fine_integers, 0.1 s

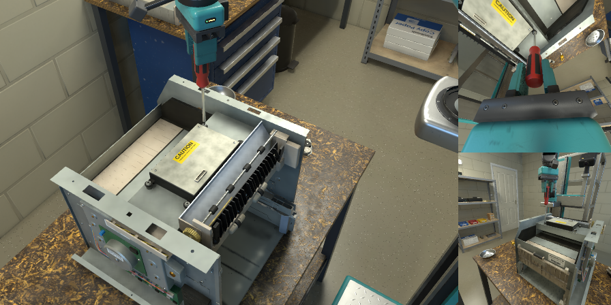R 683 145 500, 0 0 -100, 85 -52 0, 27. Camera 278 664 941, 38 -57 -73, -83 -55 0
68260,14462,49975,27352,15395,-11,2668

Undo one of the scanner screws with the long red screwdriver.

68298,14597,49965,30339,8057,-23,1704
